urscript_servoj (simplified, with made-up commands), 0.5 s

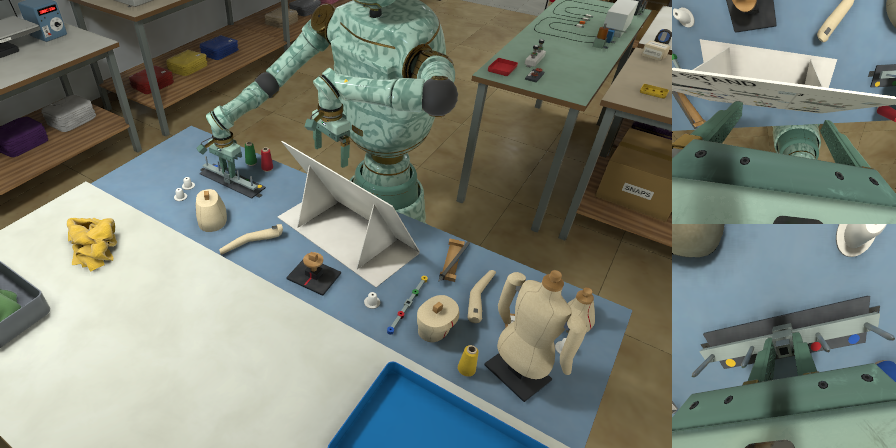R joints 51 24 -41 76 81 -118 -128, 554 -229 45, 0 0 -100, 28 -96 0, 25. L joints 123 48 -108 121 132 -98 100, 426 194 289, 0 0 -100, 0 -100 0, 110. Torso joints 267. Base. Camera 1212 1195 1135, -47 -59 -66, -78 63 0
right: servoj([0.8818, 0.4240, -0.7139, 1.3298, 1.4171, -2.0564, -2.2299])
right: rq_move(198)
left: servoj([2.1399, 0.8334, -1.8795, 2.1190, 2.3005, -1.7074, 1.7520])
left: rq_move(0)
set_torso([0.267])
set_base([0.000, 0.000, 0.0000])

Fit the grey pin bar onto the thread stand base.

right: servoj([0.8830, 0.4201, -0.7186, 1.3223, 1.4144, -2.0600, -2.2274])
right: rq_move(158)
set_base([0.000, 0.000, -0.0004])
